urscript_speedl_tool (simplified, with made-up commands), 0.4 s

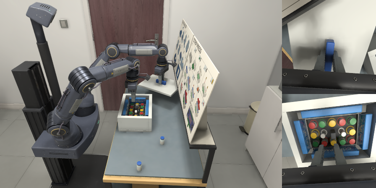R -55 627 974, 1 100 1, -7 1 -100, 23. L 127 625 1174, 0 100 0, -57 0 -82, 17. Base. Camera 774, -1 52 85, 100 2 0

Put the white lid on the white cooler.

right: speedl(in_tool([-0.098, 0.127, -0.036, 0.00, 0.00, 0.00]), a=5)
right: rq_move(201)
left: speedl(in_tool([-0.006, 0.157, -0.071, 0.00, 0.00, 0.67]), a=5)
left: rq_move(255)
set_base([0.000, 0.000, 0.000])
